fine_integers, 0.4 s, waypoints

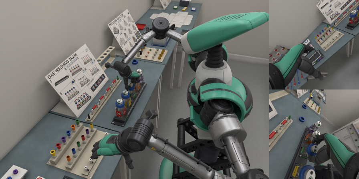R 455 -178 129, -1 1 -100, -33 -94 0, 47, tips 15 17 124, 24 80 125, 6 79 125, -10 43 56, -22 42 51. L 378 433 299, -1 0 -100, -94 34 1, 96, tips 15 12 123, 21 -106 124, 4 -106 125, -13 -107 122, -28 -104 102. Base. Camera 231 828 908, 15 -77 -62, -98 -18 -2
45495,-17837,12889,-30924,5228,137,4722,1518,1714,12427,2405,7991,12531,605,7881,12529,-1001,4319,5572,-2191,4183,5077,37757,43298,29851,18013,-25629,-29,9600,1511,1201,12308,2107,-10573,12421,399,-10627,12528,-1252,-10684,12157,-2814,-10442,10219,0,0,0

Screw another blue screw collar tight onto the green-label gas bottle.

45485,-17854,12861,-30917,5214,159,5540,1509,1104,12432,2408,8218,12534,658,8206,12528,-991,4031,6291,-2112,3983,5682,37781,43282,29841,18011,-25629,-33,9600,1511,1201,12308,2107,-10572,12421,399,-10627,12528,-1252,-10684,12157,-2815,-10442,10219,1,10,1
